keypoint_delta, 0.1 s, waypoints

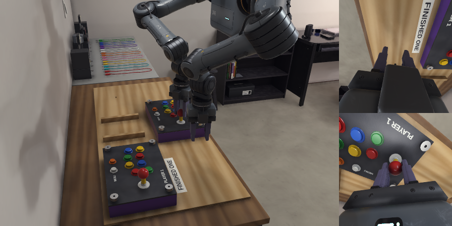R 48 607 1166, 0 100 0, 81 0 -59, 34. L 106 579 924, 0 100 0, -100 0 -9, 40. Base. Camera 720, 0 46 89, 100 0 0

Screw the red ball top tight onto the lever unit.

R500500499494500508505500494 L500500500501500500501500500 B500500500
